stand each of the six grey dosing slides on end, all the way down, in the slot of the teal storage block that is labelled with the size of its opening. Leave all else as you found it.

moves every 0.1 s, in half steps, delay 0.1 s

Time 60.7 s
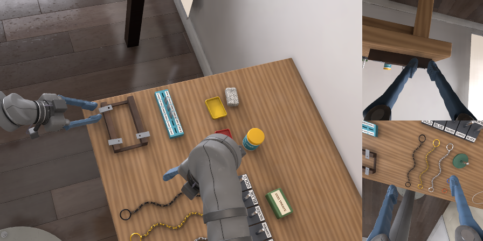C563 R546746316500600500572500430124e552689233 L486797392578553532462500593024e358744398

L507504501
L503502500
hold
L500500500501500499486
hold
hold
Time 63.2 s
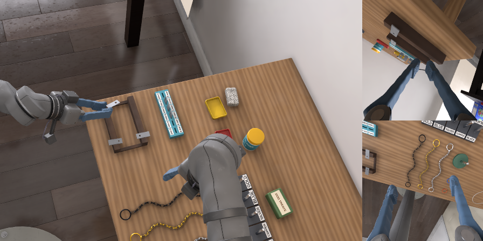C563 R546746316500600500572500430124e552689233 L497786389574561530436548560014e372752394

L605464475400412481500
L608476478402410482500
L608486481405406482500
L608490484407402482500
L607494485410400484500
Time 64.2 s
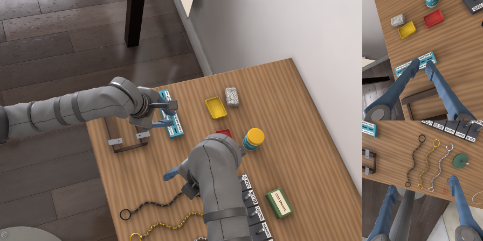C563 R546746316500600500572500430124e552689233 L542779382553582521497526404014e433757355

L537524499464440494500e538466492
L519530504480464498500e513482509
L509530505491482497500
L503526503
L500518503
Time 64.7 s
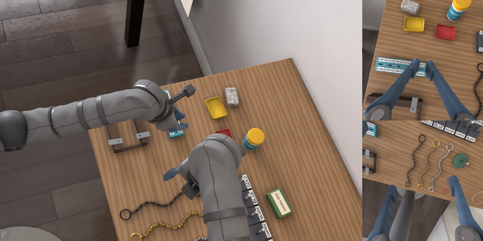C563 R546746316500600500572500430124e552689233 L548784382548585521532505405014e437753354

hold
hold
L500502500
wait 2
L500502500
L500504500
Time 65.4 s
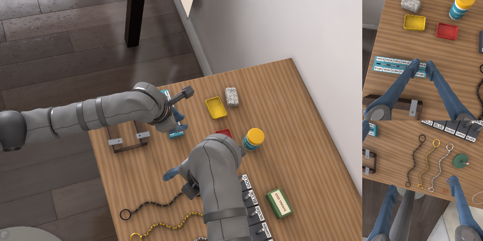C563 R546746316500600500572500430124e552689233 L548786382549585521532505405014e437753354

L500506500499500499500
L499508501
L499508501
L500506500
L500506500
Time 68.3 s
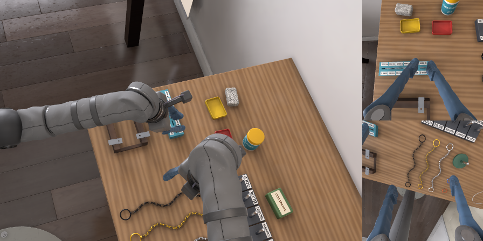C563 R546746316500600500572500430124e552690233 L545782381553582521505522403020e430757360

L418498467580606512500e388528584
L408504463582608512500
L400510464587608513500
L397512464590606513500
L396514468594602514500
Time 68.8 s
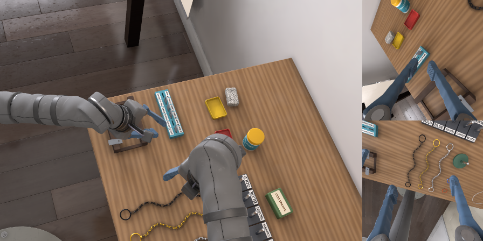C563 R546746316500600500572500430124e552690233 L526781374565573523440567456024e404761379

L396518471597598514500
L396526474599596514500
L397534475601592512500
L403540480604590512500
L415542486604584512500
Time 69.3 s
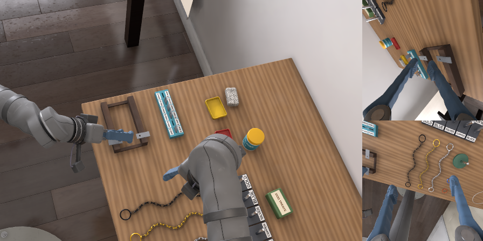C563 R546746316500600500572500430124e552690233 L504786368575562523437555555024e381752394

L430540489594572511500
L447536492578558507500
L466528495553540505500
L481518496533524503500
L493508499
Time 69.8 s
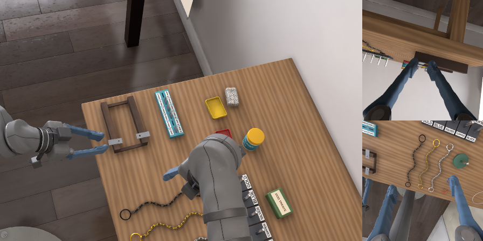C563 R546746316500600500572500430124e552689233 L491794366582553522472504596024e371745399

hold
hold
hold
L509506503
L517512505
L524516506
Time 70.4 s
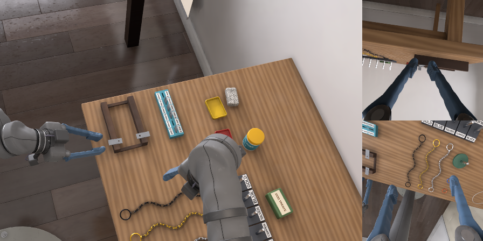C563 R546746316500600500572500430124e552689233 L492795366582553522474500597024e372745399

L524514506
L520512505
L513508504
hold
hold
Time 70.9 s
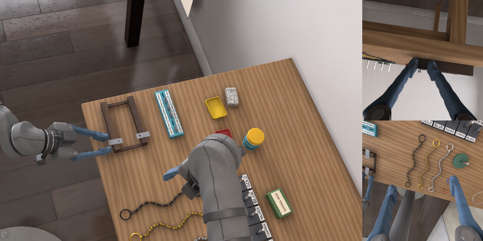C563 R546746316500600500572500430124e552689233 L496798367582553522474500597024e375746399

hold
L500500500500500500486
hold
hold
hold
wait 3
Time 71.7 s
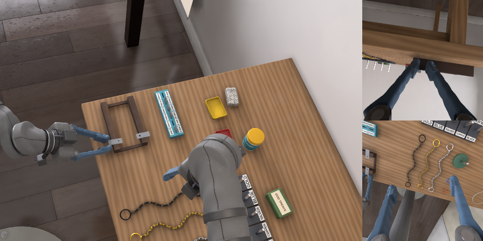C563 R546746316500600500572500430124e552689233 L496798367582553522474500597014e375746399

L500500500500500500495
L500500500500500500504
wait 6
L500494500
L503486500496498499500
L507474501482490499500
L514462502465476497500
L527452506439458495500
L540448507416440493500
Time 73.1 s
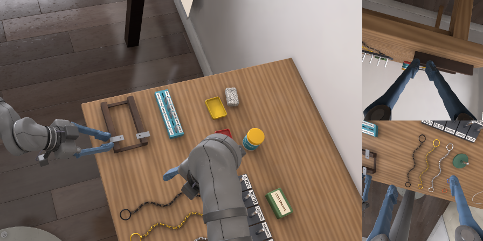C563 R546746316500600500572500430124e552689233 L498792367580555522463518591014e376746399

L557446515402426490500
L571446520395418489500
L583454526394412491500e586538455
L587464530394408491500e597536446
L590476533396404491500e604534439
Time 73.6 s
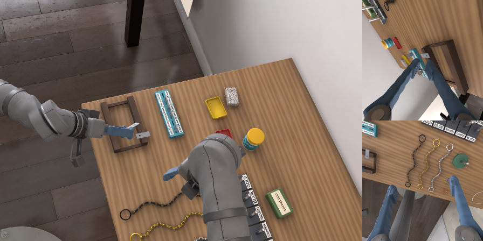C563 R546746316500600500572500430124e552689233 L513781372572567520430569519014e391754390

L590486535402400490500
L589492540405398490500
L590494541406394492500
L588494544409392492500
L583496543413390493500
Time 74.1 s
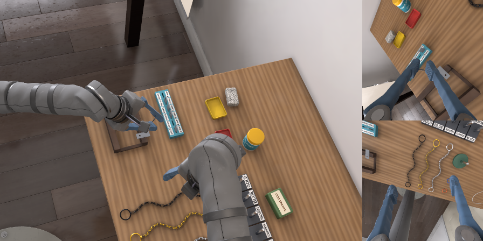C563 R546746316500600500572500430124e552689233 L533779381561577518460550423014e415758375

L572500540421392494500
L559506536431398495500
L543516527446416496500
L530524520462436497500
L517530514479462499500
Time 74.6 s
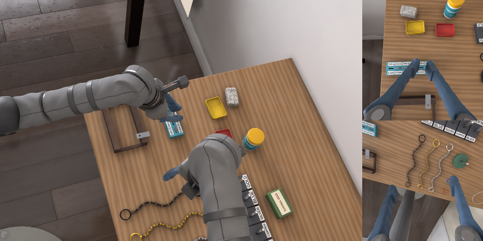C563 R546746316500600500572500430124e552689233 L545781387551584515525503403014e434752362

L507530510
L502526504
L499518501
L499510501
hold
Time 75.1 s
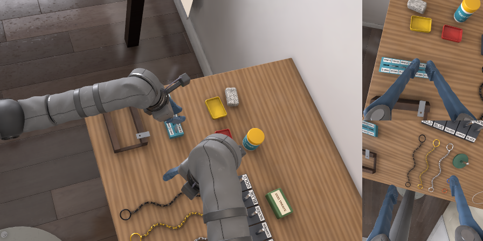C563 R546746316500600500572500430124e552689233 L546786388550585516532499405014e434752361

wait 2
L499504501
L499506501
L499508501
L500508500
L500508500
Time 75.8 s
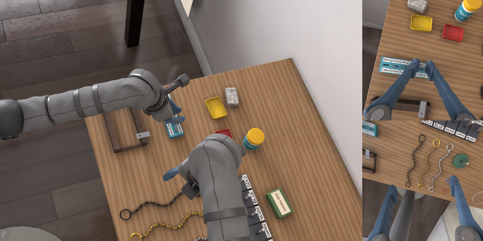C563 R546746316500600500572500430124e552689233 L546787388550585516532499405014e434752361

L500508500
L500506500
L500506500
L500506500
hold
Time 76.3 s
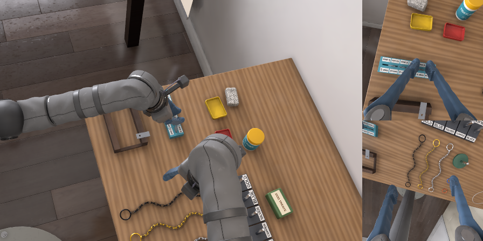C563 R546746316500600500572500430124e552689233 L546789388550585516532499405014e434752361

hold
hold
L500500500500500500510
L500498500500500500505
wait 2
L500500500
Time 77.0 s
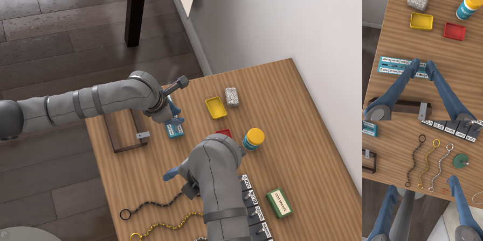C563 R546746316500600500572500430124e552689233 L546789388550585516532499405020e434753361

hold
L500500500
L500494500
L500488500
L499478499506508500500
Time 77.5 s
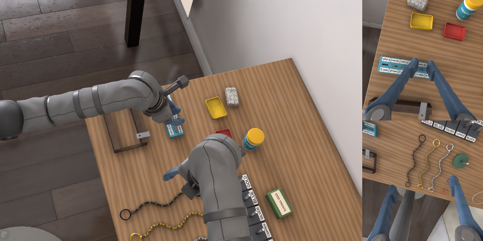C563 R546746316500600500572500430124e552689233 L546788388550585516532499405019e434752361

L496470496513520501500
L490466490528542502500
L483468484544564503504
L471478478562586504500
L461488472574600506500
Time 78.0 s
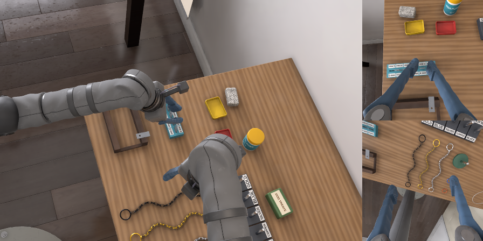C563 R546746316500600500572500430124e552690233 L543781386555581519498523403019e428754366

L451498468581606507500
L444504464587606510500
L438508464589604510500
L437508465594602511500
L435512469595598513500
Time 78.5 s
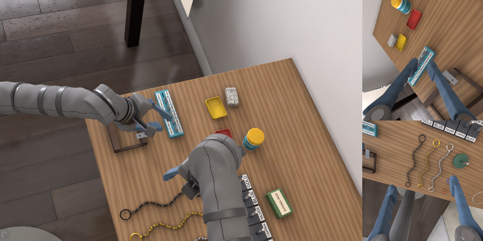C563 R546746316500600500572500430124e552690233 L532782379566572522437569464023e409756380

L435516472598596512500
L436526475599594514500
L437532477602590514500
L441538481607586515500
L447542483605582514500
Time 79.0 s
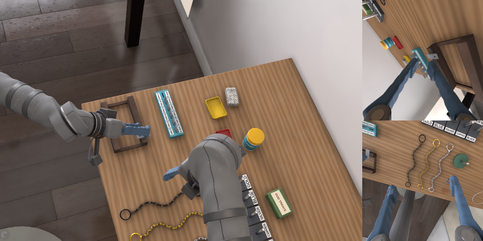C563 R546746316500600500572500430124e552690233 L518787373575561525439551561023e393749394

L457540490595570513500e470458538
L467536494580556512500e481466529
L479526496555538508500
L489518498531522505500
L496508499514510502500
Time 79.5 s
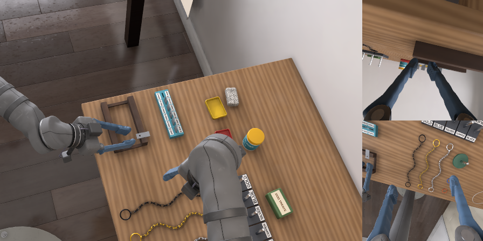C563 R546746316500600500572500430124e552689233 L511794372581553525469502595023e389743399

hold
hold
hold
L509506503
L517512505
L524516506
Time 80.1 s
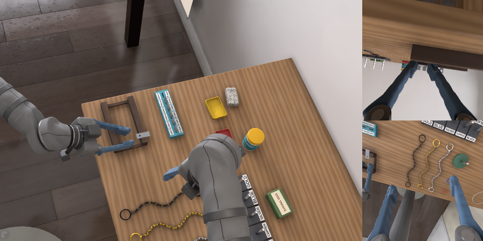C563 R546746316500600500572500430124e552689233 L512795372581553525471500596023e390743399

L524514506
L519512506
L513508504
hold
hold
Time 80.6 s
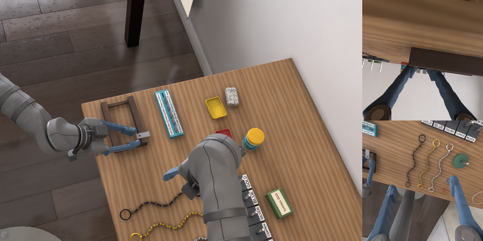C563 R546746316500600500572500430124e552689233 L516798373581553525470500596023e393744398

hold
L500500500500500500486
hold
hold
hold
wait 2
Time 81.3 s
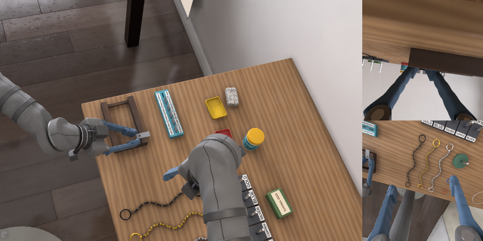C563 R546746316500600500572500430124e552689233 L516798373581553525470500596014e393744398

L500500500500500500495
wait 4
L500494500
L501486501494498500500
L503474503483488498500
L507462507465476497500
L512454514439458492500
L519448523418442488500
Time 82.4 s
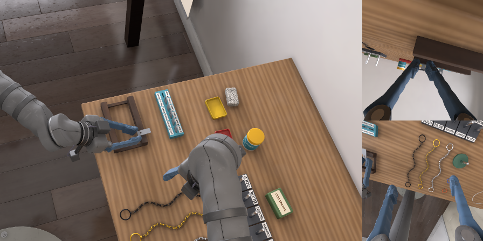C563 R546746316500600500572500430124e552689233 L517792374579556525459518589014e393744398

L525446535403428486500
L533446544398420486500
L537454554396414488500
L539464561396410488500
L540478565399406488500
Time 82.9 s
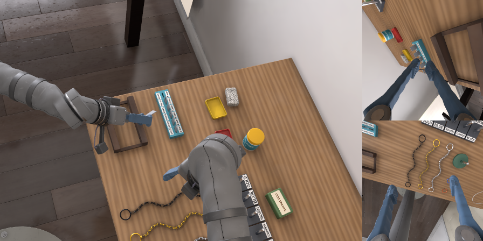C563 R546746316500600500572500430124e552689233 L524781384571567523429569518014e398748393

L542486567402402488500
L542492569406398489504
L540494571409396489500
L538494574412394489500
L535496571416392490500
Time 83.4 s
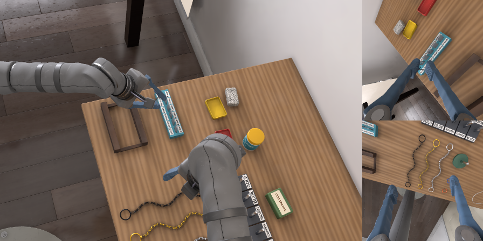C563 R546746316500600500572500430124e552689233 L533779399560577520460551424014e413750385

L529500566420394491500
L524504556429400494500
L517514543445418495500
L512522531462438497500
L506530517479464499500
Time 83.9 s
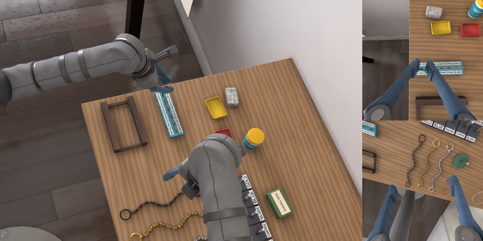C563 R546746316500600500572500430124e552689233 L538781411551584517525505403014e426746378

L503532508492482500500
L500526503
L500518500
L500510500
hold
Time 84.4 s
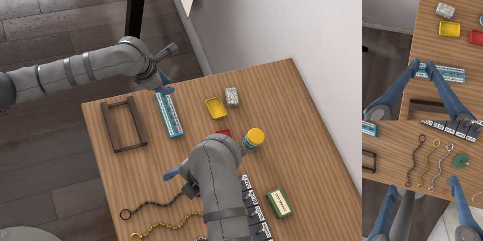C563 R546746316500600500572500430124e552689233 L538786412549585518532501405014e427746377

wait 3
L499502501
L499506501
L499508501
L500508500
L500508500
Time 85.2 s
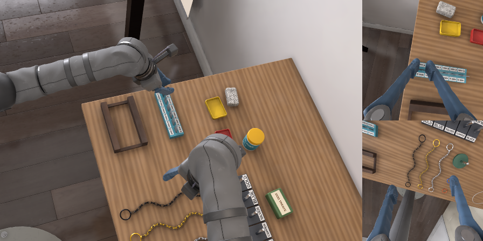C563 R546746316500600500572500430124e552689233 L538787412549585518532501405014e427747377

L500508500
L500508500
L500508500
hold
hold
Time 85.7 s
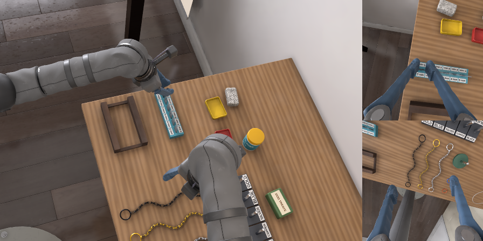C563 R546746316500600500572500430124e552689233 L538789412549585518532501405014e427747376

hold
L500500500499500499510
L500500500499500499505
hold
hold
hold
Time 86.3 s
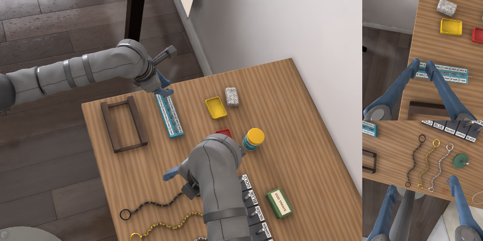C563 R546746316500600500572500430124e552689233 L538789412550585517532501405016e427747376

hold
L500498500
L500492500
L499480501
L493464499
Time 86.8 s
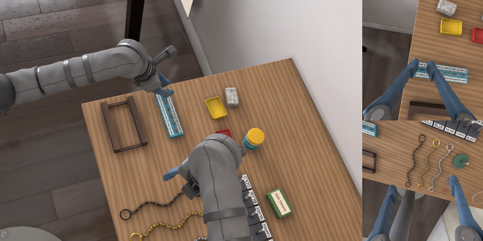C563 R546746316500600500572500430124e552689233 L538788412550585517532501405019e427747377

L486450495500500500520e489496514
L476444491
L469444490501500501540
L469454490
L473464491
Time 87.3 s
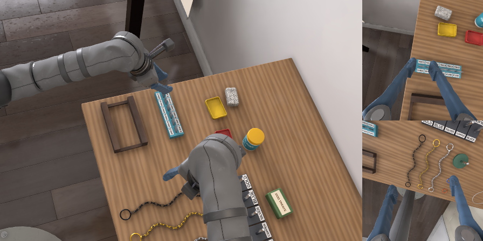C563 R546746316500600500572500430124e552690233 L534777410550585518532501405056e423748379

L483480495
hold
hold
hold
hold
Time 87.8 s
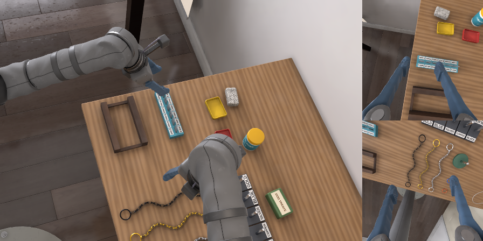C563 R546746316500600500572500430124e552689233 L531774410550585518532501405059e422748380

hold
hold
hold
hold
hold
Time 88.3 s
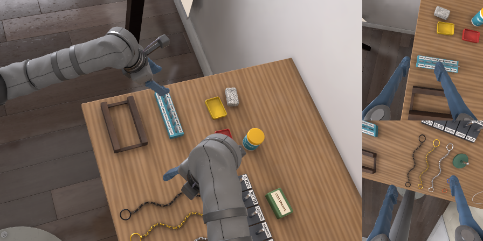C563 R546746316500600500572500430124e552689233 L531774410549585518532501405059e422748380

hold
hold
hold
hold
hold
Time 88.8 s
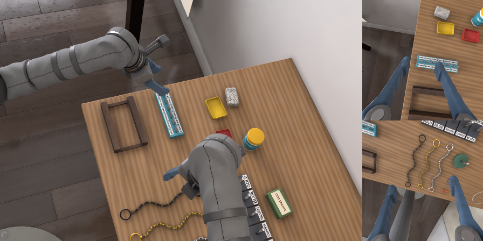C563 R546746316500600500572500430124e552689233 L531774410549585518532501405059e422748380

done
